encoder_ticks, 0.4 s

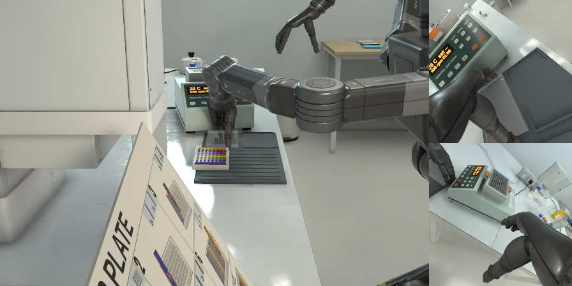R joints 41 131 -8 130 117 -56 31, 344 -343 1059, 0 0 -100, 100 0 0, 96, tips 15 -12 123, 21 106 124, 4 106 125, -13 107 122, -28 104 102. L joints 95 18 -82 70 109 -67 -44, 561 -20 865, 0 0 -100, 2 100 0, 96, tips 16 23 117, 21 -117 118, 4 -117 119, -13 -116 117, -28 -109 99. Torso joints 186. Base. Camera 538 1297 1280, 5 -95 -31, -100 -4 -1
2517,3538,1960,3532,3382,1414,2399,96,15,-12,123,21,106,124,4,106,125,-13,107,122,-28,104,102,3127,2256,1114,2839,3290,1285,1543,96,16,23,117,21,-117,118,4,-117,119,-13,-116,117,-28,-109,99,186,0,0,2048

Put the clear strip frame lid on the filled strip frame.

2518,3538,1960,3532,3382,1414,2399,96,15,-12,123,21,106,124,4,106,125,-13,107,122,-28,104,102,3143,2254,1124,2838,3294,1267,1553,96,14,19,118,21,-107,122,4,-112,121,-13,-113,118,-28,-107,100,186,0,0,2048
